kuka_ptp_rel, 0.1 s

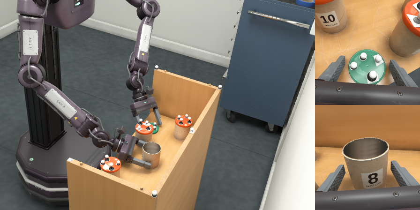R joints 8 25 -32 56 10 20 -148, 606 -250 37, 94 25 -24, 26 -97 0, 92. L joints 56 15 -118 73 3 -35 -86, 517 -49 19, 61 -35 -71, -50 -87 0, 88. Torso joints 700. Camera 1012 -1322 1109, -28 76 -58, 91 41 9

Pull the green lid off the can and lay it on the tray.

R: PTP_REL {A1 -4.34, A2 2.46, A3 2.00, A4 6.37, A5 -0.64, A6 -2.78, A7 -0.62}
L: PTP_REL {A1 1.02, A2 1.71, A3 0.06, A4 4.53, A5 1.01, A6 -3.83, A7 -0.10}
